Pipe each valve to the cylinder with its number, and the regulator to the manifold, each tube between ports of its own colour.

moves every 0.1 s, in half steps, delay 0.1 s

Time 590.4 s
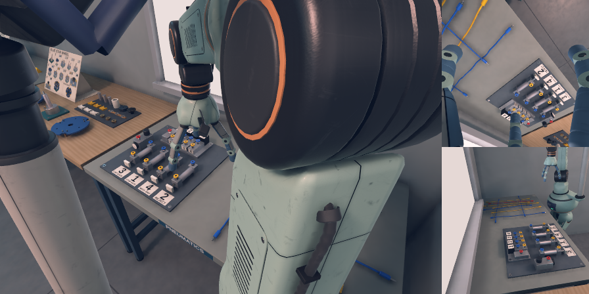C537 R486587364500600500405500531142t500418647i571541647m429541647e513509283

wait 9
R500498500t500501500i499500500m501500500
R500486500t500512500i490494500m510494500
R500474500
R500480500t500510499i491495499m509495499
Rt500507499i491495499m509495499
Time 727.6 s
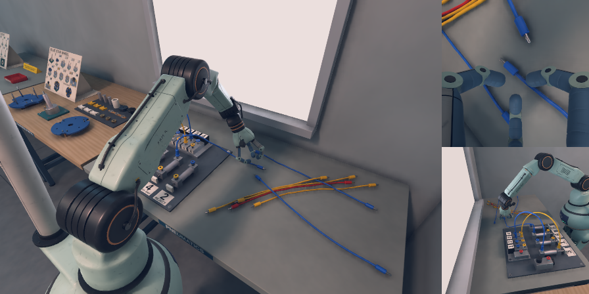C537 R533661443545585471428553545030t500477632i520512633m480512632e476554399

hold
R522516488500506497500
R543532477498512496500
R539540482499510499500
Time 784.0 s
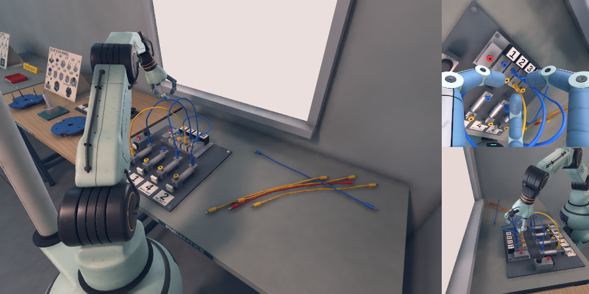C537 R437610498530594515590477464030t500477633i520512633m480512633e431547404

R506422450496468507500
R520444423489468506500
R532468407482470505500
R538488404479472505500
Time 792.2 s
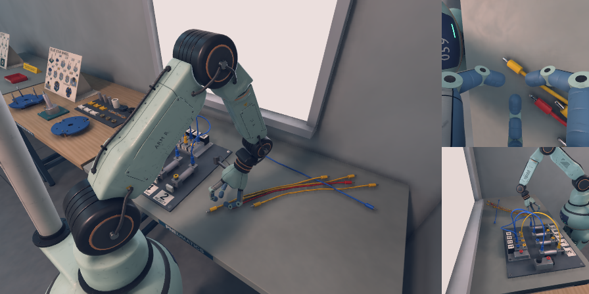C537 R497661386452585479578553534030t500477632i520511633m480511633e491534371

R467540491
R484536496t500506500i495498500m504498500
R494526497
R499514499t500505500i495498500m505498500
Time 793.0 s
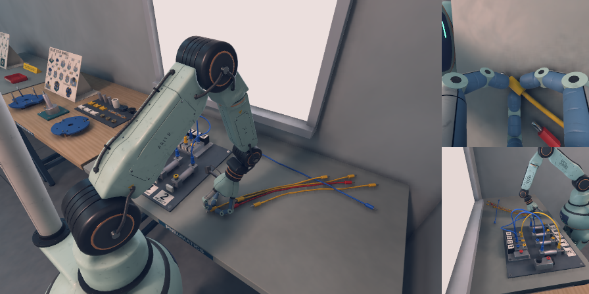C537 R490670385453585476576552539017t500482632i514506632m485507632e492538376

Ri495500500m500503500
Rt500501500i497501499m503502499
R497504497t500503499i495500497m506500497
R497496497
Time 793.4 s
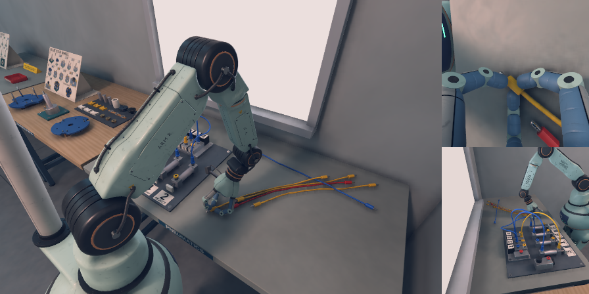C537 R490670385454585476576552539015t500481631i512504632m486505632e492538376

R499484499m505499498
R500474500i495499497m505499498
R500462500t500501500i494499497m506499497
R500456500t500502499i493498496m507498496
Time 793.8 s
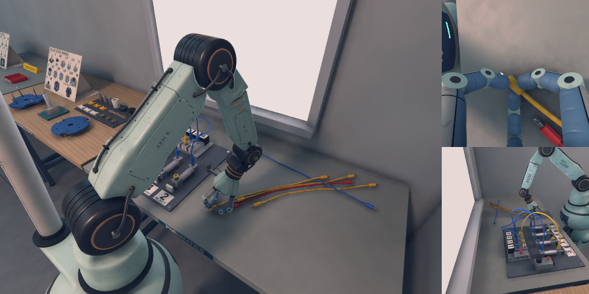C537 R490667384453585476576553539013t500483631i512505632m487505632e490536374

R500470500i493498495m508498496
Rt500502499i492498495m508497495
R500500500i491497494m509497494
Rt500502499i490497493m510497494
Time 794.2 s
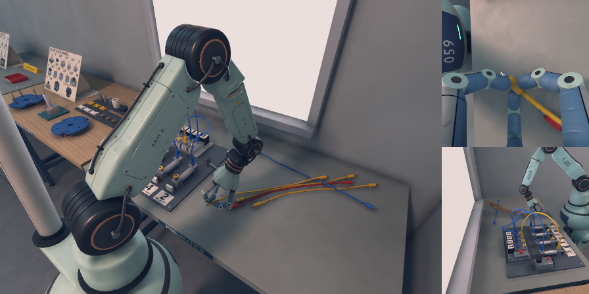C537 R490661384453585476576553539012t500485630i512504632m487505632e488532372

R503496506i489497493m511497493
R519474532500502500500t500502499i489497492
R539450561500504500500t500501500i488497492
R548440575500506500500
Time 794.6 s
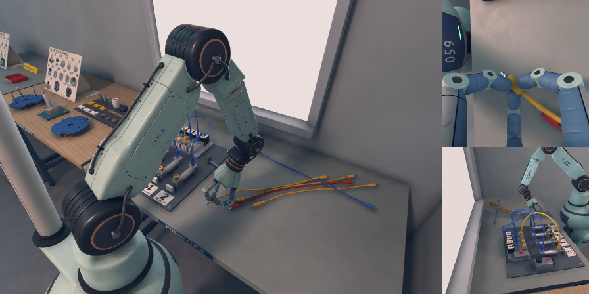C537 R492659387453585476576553538010t500486629i512504632m487505632e487531372

R548442575500506500500m512497493
R548440572500506500500
R548438572500508500500t500500501m512497492
R547434569500508500500
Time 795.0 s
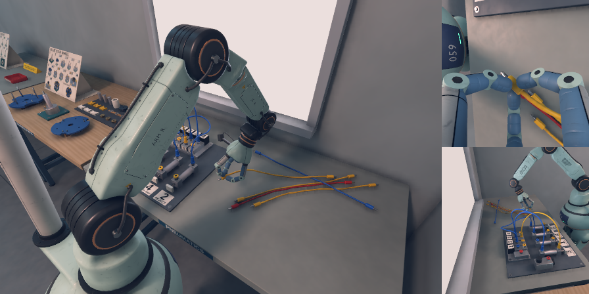C537 R502645404452585478578553535010t500487629i512504632m487505632e487532374

R546428562500508500500i487498491
R544420555500508500500
R541416544501508499500
R538406524504508493500t500500501
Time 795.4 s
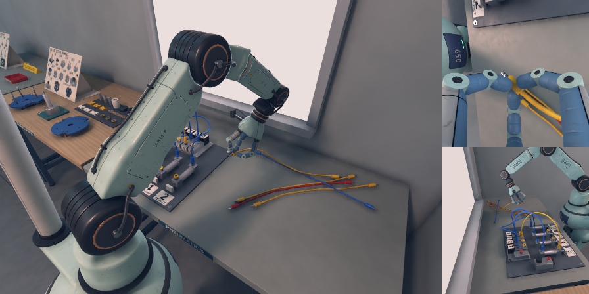C537 R512629418451585480580553530010t500486629i512504632m487505632e488535376

R528400502507508484500
R512400478509508476500i487499491
R493408461510506469500
R462434456510506466500m513498491
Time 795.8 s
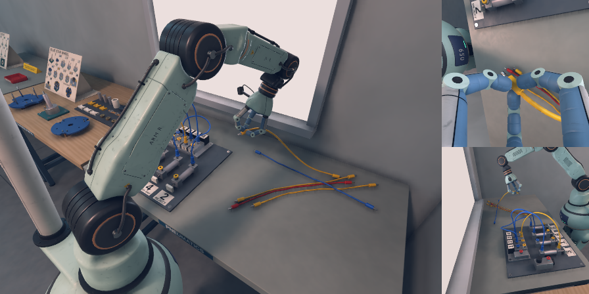C537 R518608419460591487587542527010t500486629i512504632m487505632e483527369

R430464464509506464500
R412496483509506464500t500500501
R404524500509506464500
R404544511509506464500
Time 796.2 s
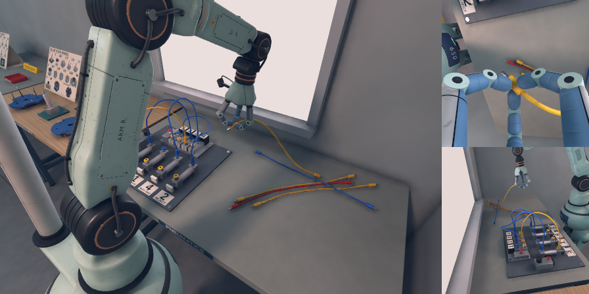C537 R506600412485599496596515525011t500486629i512504632m488505632e462509353

R409550516509506464500
R417550515509506467500
R421550517508506469500t500500501
R428546518506506473500
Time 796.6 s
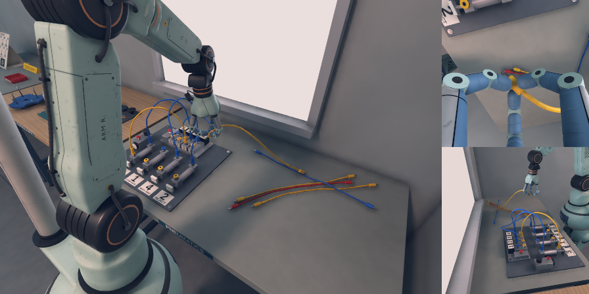C537 R487610415513599502597487521011t500486630i512504632m488505632e449505344

R433542516506506476500
R437542515506506476500
R437542515505506474500
R435544513503506473500
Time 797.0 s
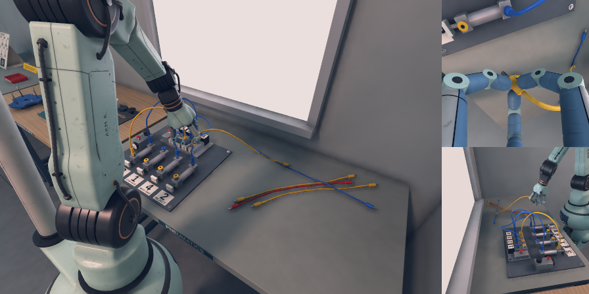C537 R472620418533594505593466516011t500486630i512504632m488505632e446505349

R430546516505506472500
R426552518506506470500
R419556520506508467500
R424552517505506469500t500499501i486499491
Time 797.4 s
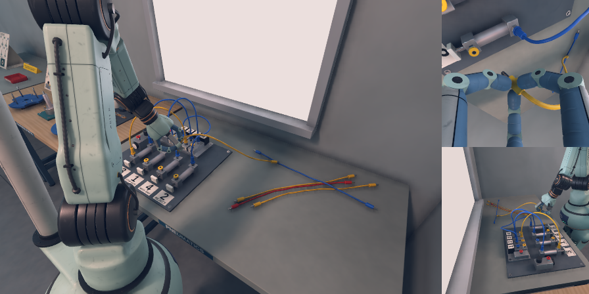C537 R458630422553584506584446511011t500486630i512504632m488505632e438511364

R438544513505504474500m513498491
R449538510504504481500
R458534510501504487500t500500501
R461534510
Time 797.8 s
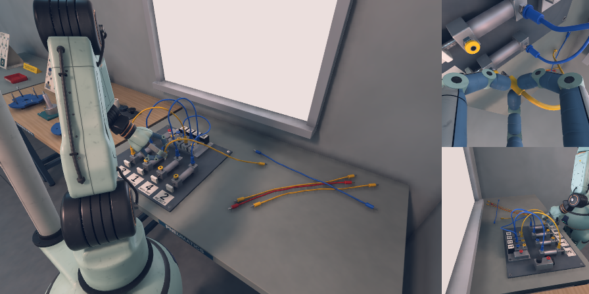C537 R444640425569572506571430506012t500485630i512505632m488505632e423522380

R466532510
R480520503500500500500
hold
hold
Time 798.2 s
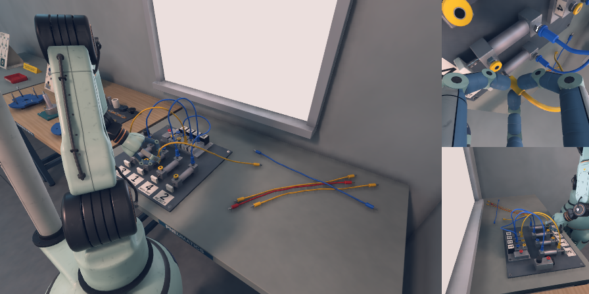C537 R437646427572569505569428505012t500484631i512505632m487505632e417528386

hold
R500502500
R503510500t500502499i484497488m516497488
R504520498t500503499
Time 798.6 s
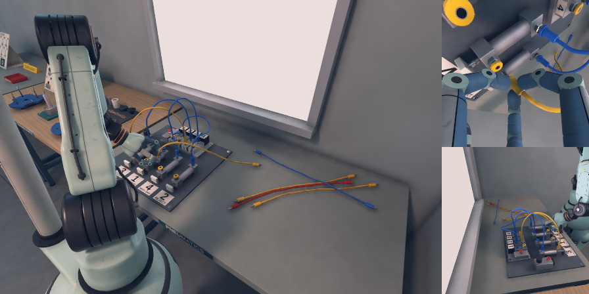C537 R437646426572570505569428505012t500484631i512505632m487505632e417528386

R507518496
R507510496
R506506497t500501501
R503506497
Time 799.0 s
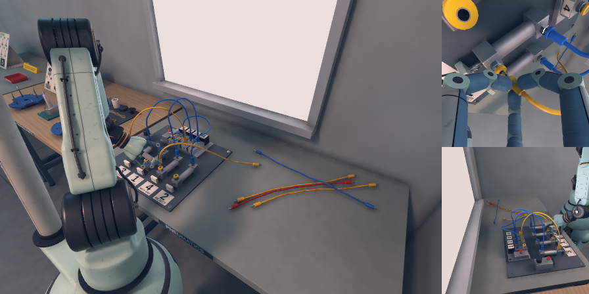C537 R438650426572569505569428505010t500486630i512505632m488506632e416530388

R501506499t500500501
R500508500
R497506500
R494506500500500503500
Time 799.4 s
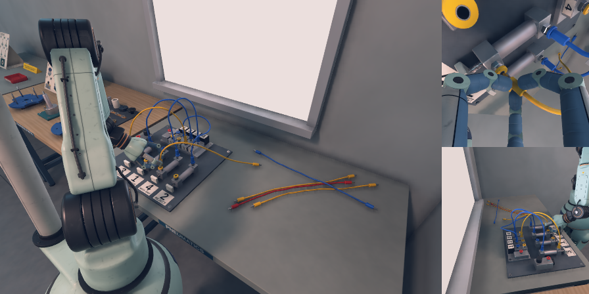C537 R438650426572569505569428505011t500487630i512506632m488507631e416530388

R494506500500500506500
R494506500500500506500t500504497i487494491m512492492
R496508499
R497512500499500501500i487494491
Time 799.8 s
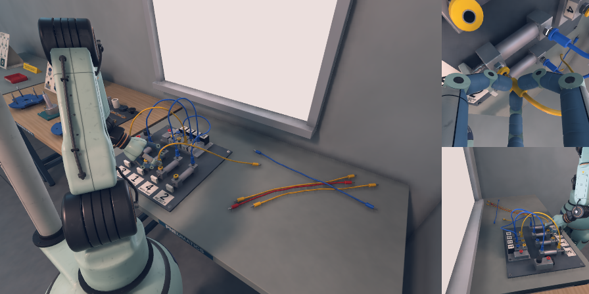C537 R437651426570571506571430505010t500487630i512505631m488507631e417530388

R500512500t500501499
R501512499i486495491
Rt500500501
hold
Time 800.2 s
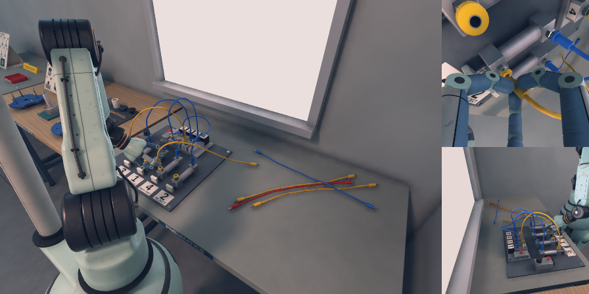C537 R437652426570572505571430506009t500489627i512504631m488507631e416530388

R501508499m513494491
hold
hold
R501504499
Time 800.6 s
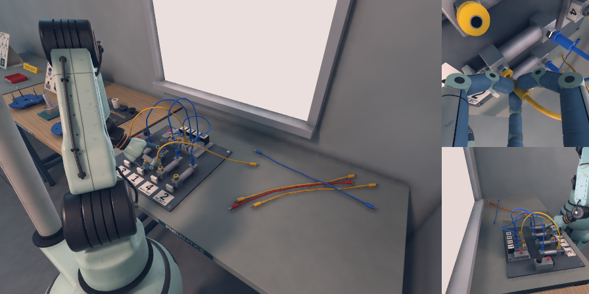C537 R437652426570572505571430506009t500489627i512504631m488507631e416531388

R501500499t500499501
R500500500i485496490
R499500501t500500501
Ri485498491
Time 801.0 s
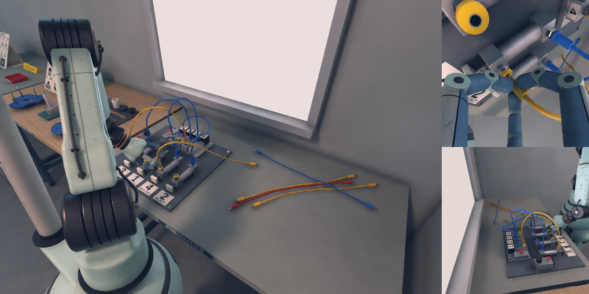C537 R437652426569572505572430506009t500488628i512503631m488506631e416530388

R499502501
R499504501
R499506501
R500506500
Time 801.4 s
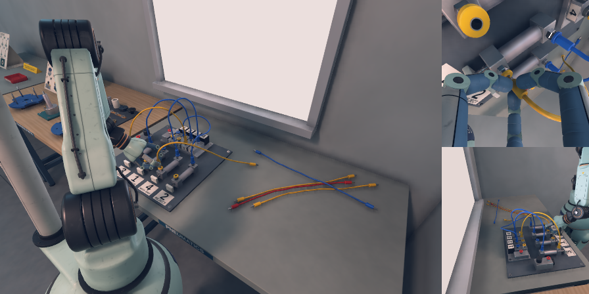C537 R437652426569572505572430506009t500487629i512503631m488505631e416531388

R500506500
hold
hold
R500504500500500508500
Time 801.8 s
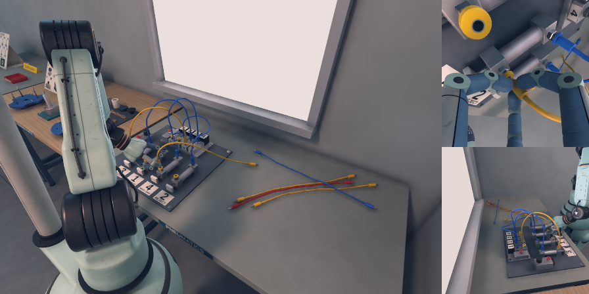C537 R437652426570572505571430506009t500488629i512504631m488506631e416531389

R501506501499500516500
R501506501498500520500m514495490
R501506501498500520500i485497490
R500506500498500520500t500502498i487495491m512494491
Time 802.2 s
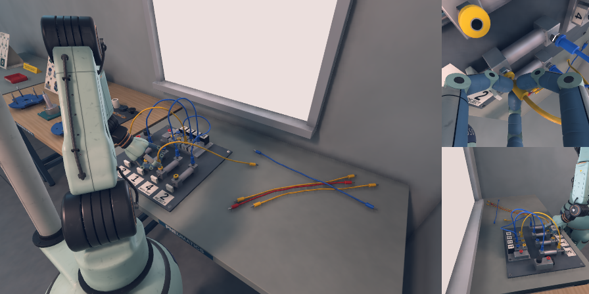C537 R437653426562578505578437506009t500488629i512504631m488506631e419528387

R499508501499500521500m512493492
R499508501499500521500
R500506503499500518500
R499506501499500513500t500500501m514494491
